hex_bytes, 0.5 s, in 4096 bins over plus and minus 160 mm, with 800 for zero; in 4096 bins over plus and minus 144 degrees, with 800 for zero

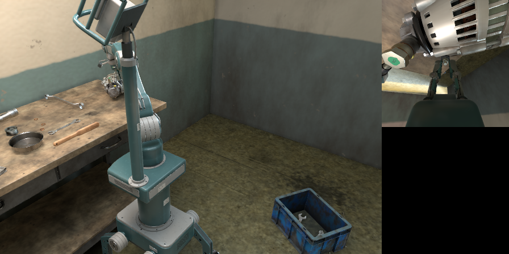R -432 714 1872, 19 98 5, 2 -5 100, 13. Base. Camera 1748, 1 49 87, 100 -1 0

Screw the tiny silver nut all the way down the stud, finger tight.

80581E80080080267FCE9800800800
